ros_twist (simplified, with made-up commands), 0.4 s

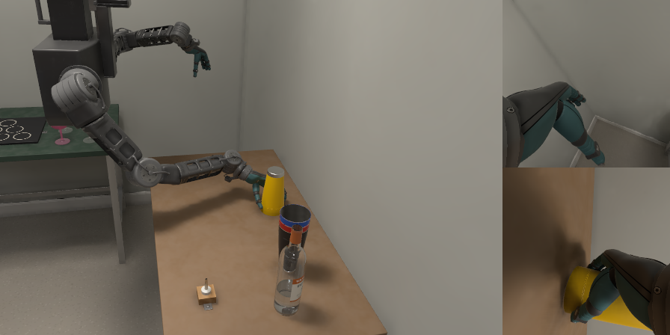R 688 -197 27, 31 -76 -58, 92 38 0, 83, tips 15 0 125, 21 98 127, 4 97 125, -13 95 122. L 439 451 335, 13 -4 -99, -55 -84 -4, 96, tips 15 12 123, 21 -106 124, 4 -106 125, -13 -107 122. Base. Camera 387 -1527 956, 14 86 -50, 99 -13 6

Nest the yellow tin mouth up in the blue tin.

right_twist: {linear: {x: 0.004, y: -0.004, z: 0.033}, angular: {x: 0.10, y: -0.06, z: 0.02}}
right_gripper: {position: 0.068}
right_thumb: {thumb_x: 0.005, thumb_y: 0.036, thumb_z: -0.012}
right_index: {index_x: -0.002, index_y: -0.021, index_z: 0.000}
right_middle: {middle_x: -0.001, middle_y: -0.012, middle_z: -0.002}
right_ring: {ring_x: 0.000, ring_y: -0.007, ring_z: -0.001}
left_twist: {linear: {x: 0.000, y: 0.000, z: 0.000}, angular: {x: 0.00, y: 0.00, z: 0.00}}
left_gripper: {position: 0.096}
left_thumb: {thumb_x: 0.000, thumb_y: 0.000, thumb_z: 0.000}
left_index: {index_x: 0.000, index_y: 0.000, index_z: 0.000}
left_middle: {middle_x: 0.000, middle_y: 0.000, middle_z: 0.000}
left_ring: {ring_x: 0.000, ring_y: 0.000, ring_z: 0.000}
cmd_vel: {linear: {x: 0.000, y: 0.000}, angular: {z: 0.000}}
